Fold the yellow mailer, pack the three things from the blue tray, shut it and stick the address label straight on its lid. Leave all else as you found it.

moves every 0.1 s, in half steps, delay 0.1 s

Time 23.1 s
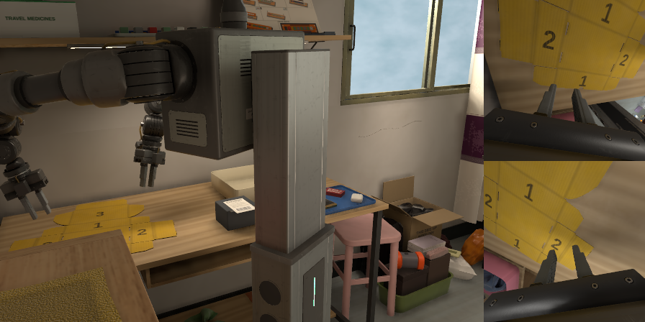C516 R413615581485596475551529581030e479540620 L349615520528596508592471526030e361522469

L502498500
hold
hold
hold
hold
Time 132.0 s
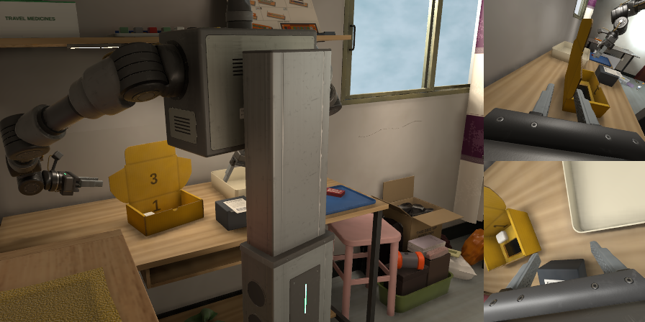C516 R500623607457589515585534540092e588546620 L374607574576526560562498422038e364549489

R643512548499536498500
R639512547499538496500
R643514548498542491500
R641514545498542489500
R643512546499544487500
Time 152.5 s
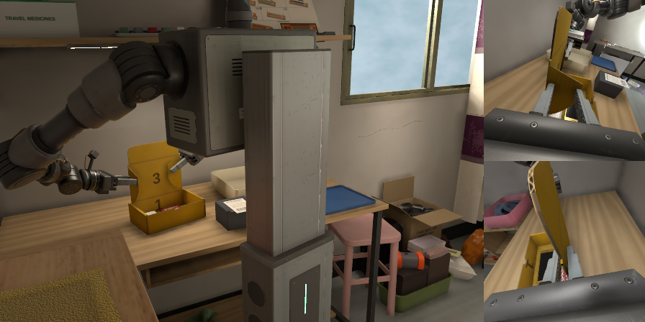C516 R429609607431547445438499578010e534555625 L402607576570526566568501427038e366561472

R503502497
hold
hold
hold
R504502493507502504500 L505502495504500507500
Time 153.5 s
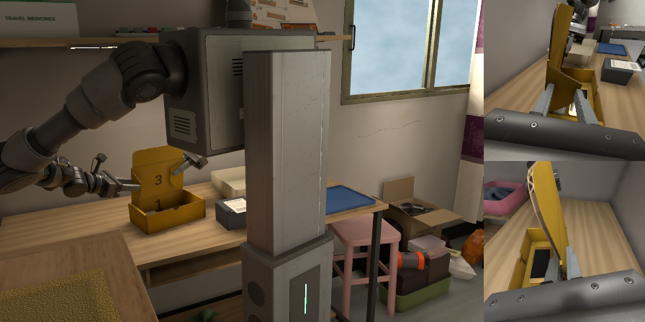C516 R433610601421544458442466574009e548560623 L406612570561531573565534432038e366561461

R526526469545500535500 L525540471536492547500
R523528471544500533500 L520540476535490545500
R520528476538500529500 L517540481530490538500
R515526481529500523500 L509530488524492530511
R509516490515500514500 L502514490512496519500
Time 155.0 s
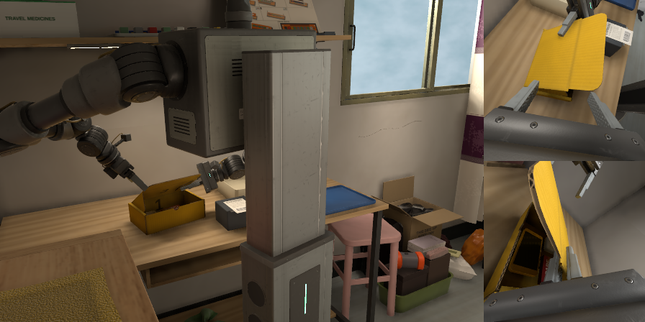C516 R440620592406525477467415541009e563574611 L418602564536589528561500421090e359540487

L586472561455498553500e598378751
L586490563462500547500e631370721
L583502567471500538500e656384684
Re500500500 L565510554479500528500e641420625
L545508537488500518500e604452575
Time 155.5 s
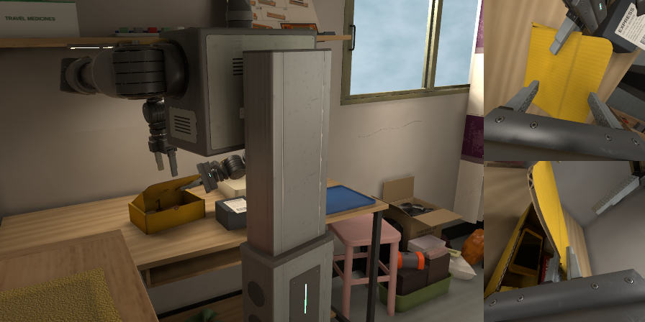C516 R440620592406525476467415541009e562574611 L437602579504600502562500421090e392511539

L524516520494500509500e560476541
L509528506e528498519
L503536497
L506536493
L505538495
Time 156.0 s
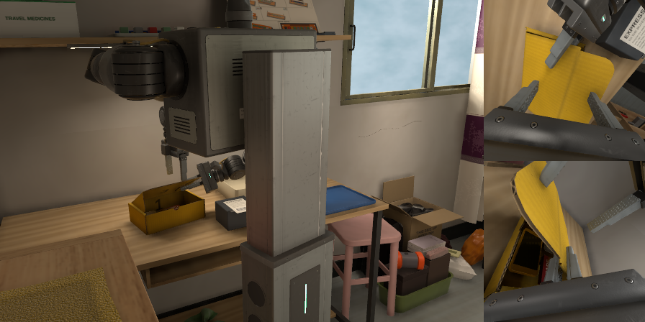C516 R440620592406525477467415541009e562574611 L441608580500600499562499421091e401511545

R500500502 L500542498
L494546507e502540499
L488544516e504542499
L482540523e506530499
L477532528e508522502
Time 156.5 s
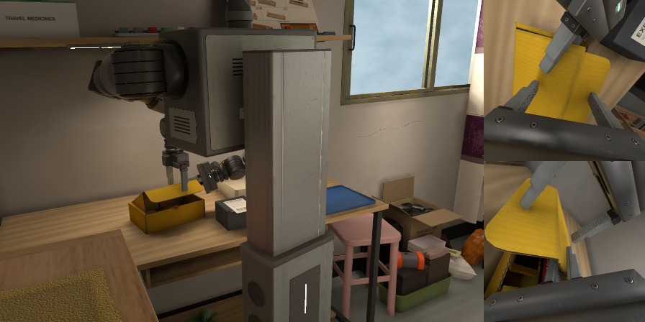C516 R440620593406525478467415541009e562574611 L439619582501600498562498421091e402520545

L474522531
L474512531
L480504524
hold
hold
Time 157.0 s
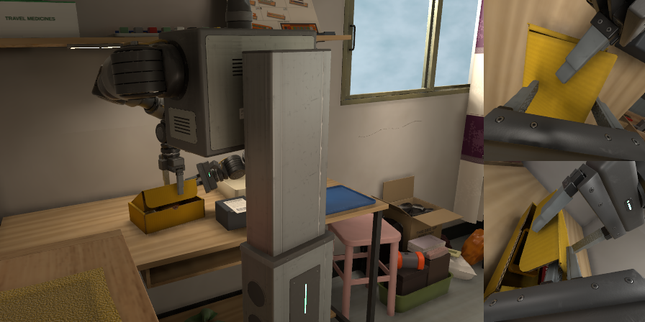C516 R440620593406525478467415542009e562574611 L435622588500600499562499421091e404522546

hold
R506508491507498506500 L498506501
R509516490514498511500 L498512501
R509518488517498514500 L500512498
R509518488518496510511 L503508497
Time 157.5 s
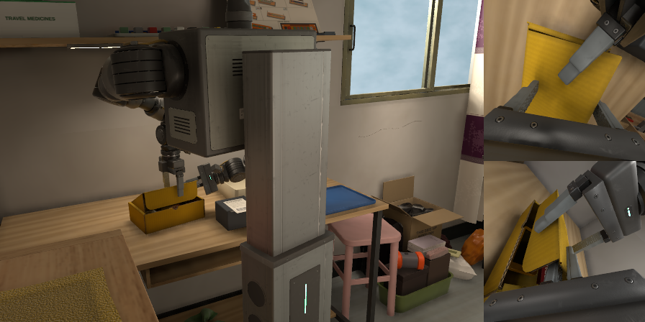C516 R440622593404521479473410534009e563576609 L435624587500600499562499421091e405524545

R507522487527490500500 L504508493
R505524489536486488500 L506508493
R502516492526490487500 L503506495
R501510494510494494500
hold
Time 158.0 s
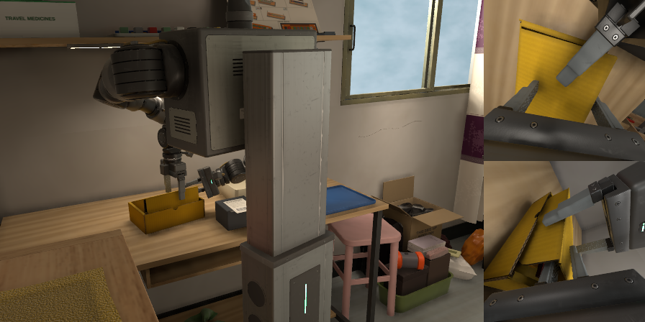C516 R441625591407528478468406514021e561574611 L436626586499600500562500421091e404525545

hold
hold
hold
L506496491
L515494479
L521494472
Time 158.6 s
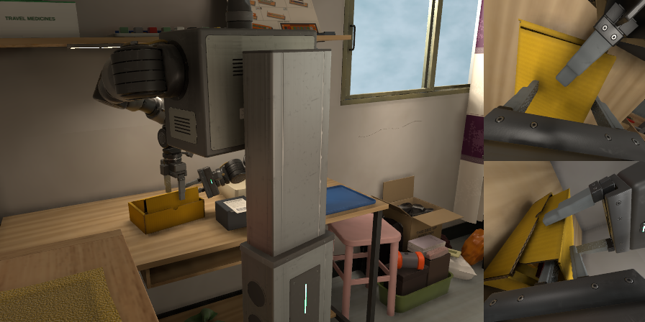C516 R441625591407528478468406514021e561574611 L437626585499600500562500421090e404525545

R500502498500500498504 L521494472
R506498501 L515496481
R515494508
R529492515503498497500
R544492521505498495500
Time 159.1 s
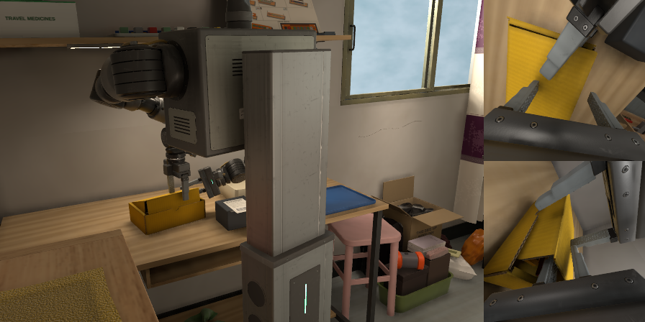C516 R443625592407530477467407513025e564572612 L441625580500600500562500421090e403525544

R554490523506498493500
R555490521506496493500
R541490516
R530492513503498497500e520474511
R533490518503498497500e524470512 L502508499
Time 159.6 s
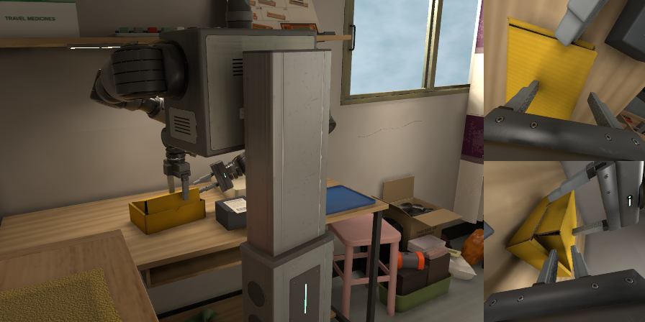C516 R456623597409535477462408508025e574564616 L441625580500600500562500421091e403525544

R539488526503498497500e530468511 L503514497
R536492523 L503520497
R525494518 L503522497
R512498509 L503522497
L502520499
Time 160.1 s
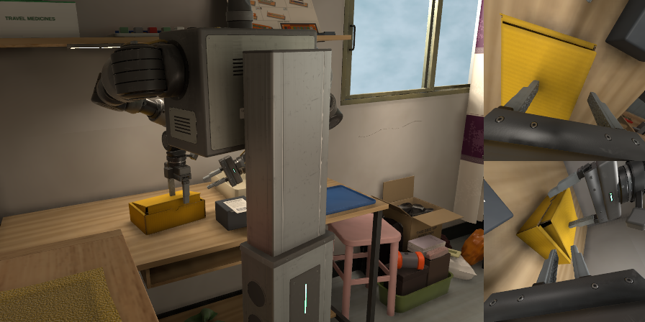C516 R464620602410538477460409506025e579559617 L441628579499600500562500421090e403528544

L502516500
L502512500
L500508500
L500508500
hold
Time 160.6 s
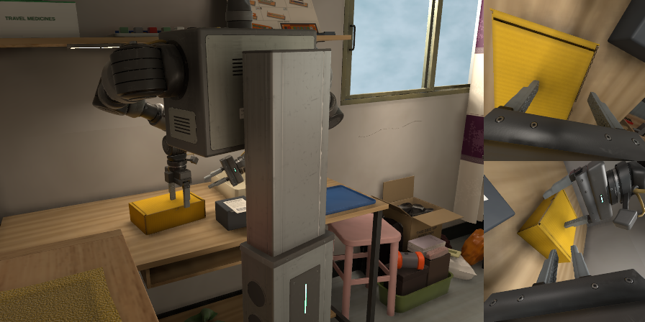C516 R464620602410538476460409506025e579559617 L441631579499600500562500422090e404530544

hold
L500496500
L500488500
L500482500e496482501
L500480500e499482504
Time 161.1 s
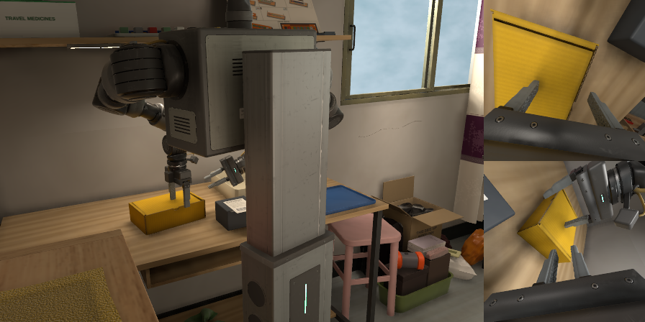C516 R464621602410538476460409506025e579559617 L441630579500600500562500421090e403529544

L500486500e498486501
hold
hold
hold
R500496500 L500496500
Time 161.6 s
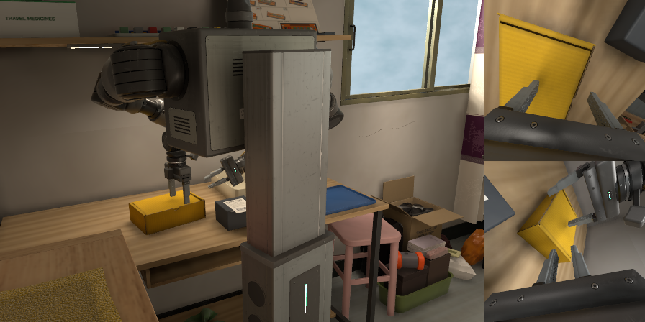C516 R464620602410538476460409506025e579559617 L441628579500600500562500421090e403527544

R500484500e500484500 L500484498e500484500
R500468500e498468500 L500468500e500468500
R500454500e500456500 L500454500e498456500
R499446498e501452502 L500446498e496452499
R499452498e501454502 L500450500e498454500
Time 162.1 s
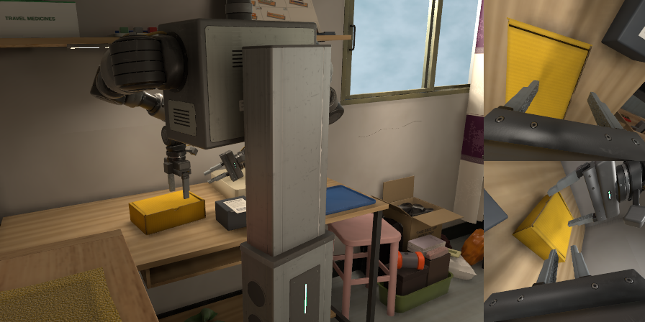C516 R464613602410538476460409506025e580550617 L441620579500600500562500421090e403518544

R500458500e500458500 L500456500e500456500
R502460500e500458500 L500460500e500458500
R500458500e500458500 L500460500e500458500
R500460500e500460500 L500460500e500460500
R500462498e500462500 L500460500e500460500
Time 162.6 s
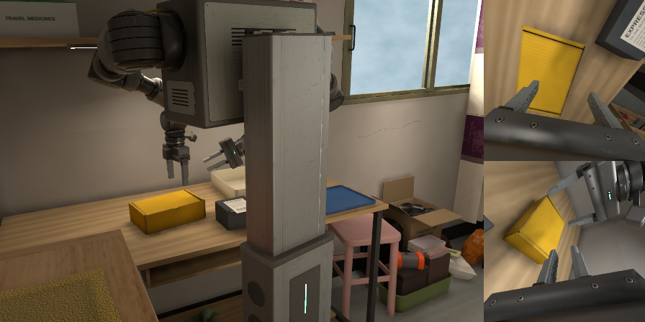C516 R464601602410538476460409506025e580539618 L441608579500600500562500421090e403507544

R500468500e499464498 L500468500e500466500
R500482500e497474497 L500482500e502478499
Le504492501
hold
hold
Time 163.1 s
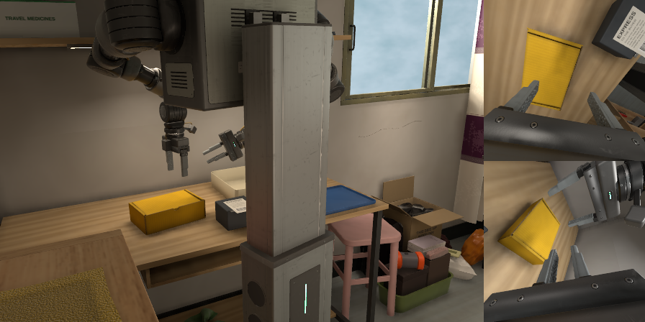C516 R464596602410538476460409506025e579534617 L441603579500600500562500421090e403502544

hold
R504502491502500492506 L493502496503500497490
R513510478502502484509 L481504492505500495480
R523518464502502474500 L466510488509502490500
R532526450504504466500 L452512485509502486488
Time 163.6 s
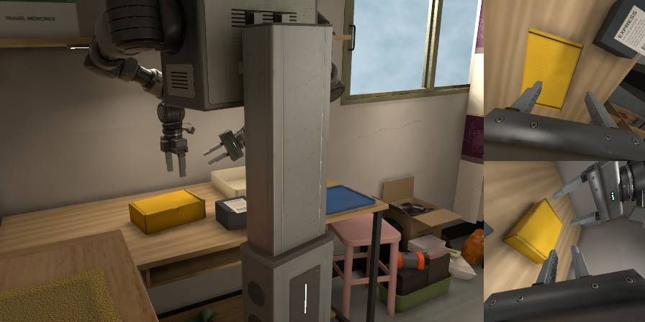C516 R466597599413545477453412506034e580533618 L439603579502600502562500421070e397503541

R544532436509510461500 L442516484512502484500
R556536427511516461500 L440516484512502482490
R561534424509524471500 L441516482512502482500
R563530422506530481500 L441514482514502483490
R561526422503540486500 L441514480514502483500e437512426
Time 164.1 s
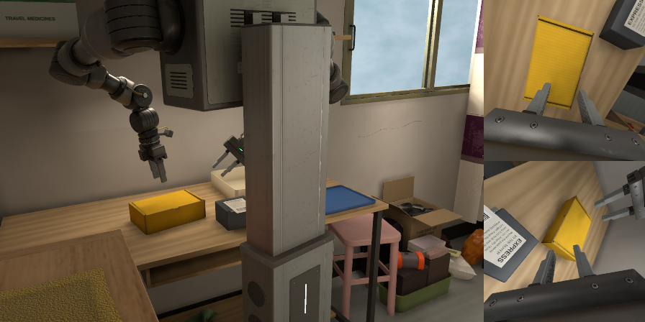C516 R479606582429570493430429510034e585538611 L424608574517598513560500420043e377507523

R558520427500546492500 L441514482514502483496e446510430
R550518436497552495500 L442516483512502482500
R543514446497558497500 L446514483512502484500
R534510459503560497500e506604296 L461508489509502488500
R532508468509560496500e489592263 L475506494506500491500
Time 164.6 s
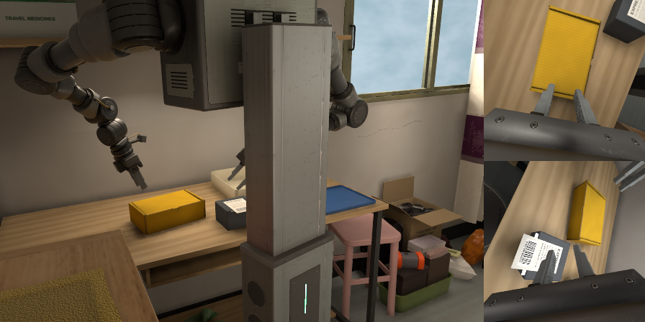C516 R493610564437575521437435542034e594561574 L409612570532592523559500419036e367510507

R531508474515560495500e478562240 L488502497
R532510477518562494500e468526242
R530514478516556493500e460498281 L500498500
R525520481513546495500e461484333
R518526486511532496500e469482386
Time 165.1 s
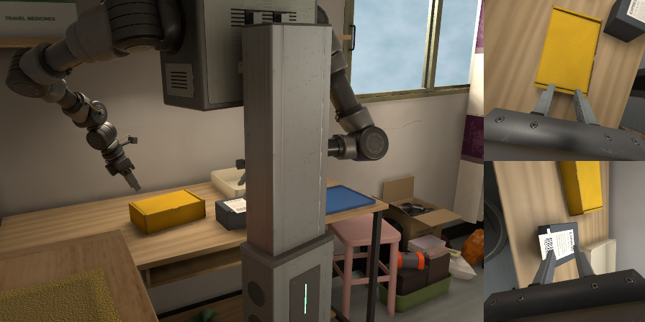C516 R500613557460573556461431561034e587567517 L406612569534590525558500419036e366511505

R511528488507520497500e478484427
R508524494502510499500e489488458
R505518497e497492479
R502512499
hold
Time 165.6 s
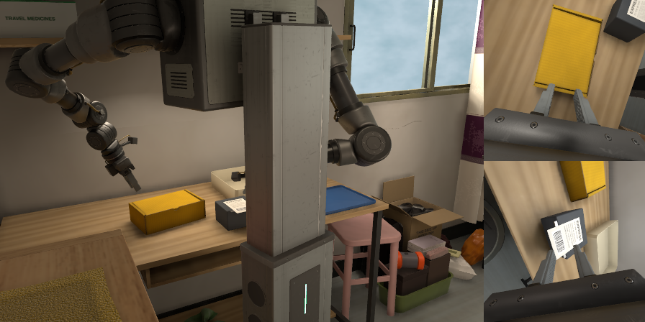C516 R503619554469571563468429563034e584565506 L406612569534590525559500419036e366511505

R498500500
hold
hold
hold
R502514500
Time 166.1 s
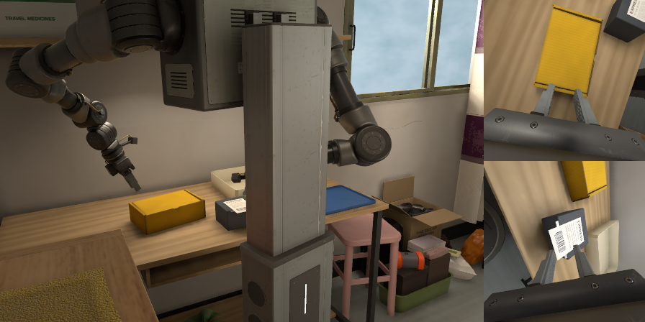C516 R503620554469571563468429563034e584565506 L406612569534591525559500419036e366511505

R502530500
R500538502
R499538506
R495530511
R492522517
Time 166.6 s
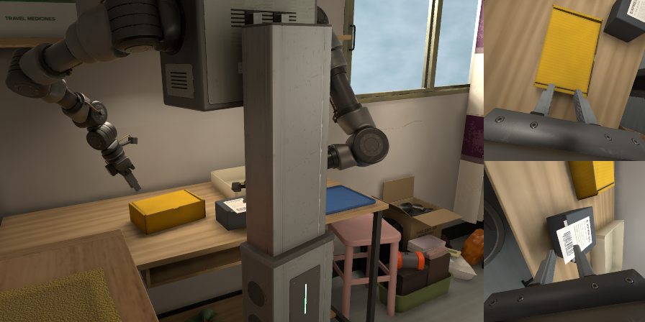C516 R502628556469571564468429563034e583567510 L406612569534591525559500419036e366511505

R490510518
R492500519500500500485
R492492515
R495486511500500500467 L500500500
R496484509
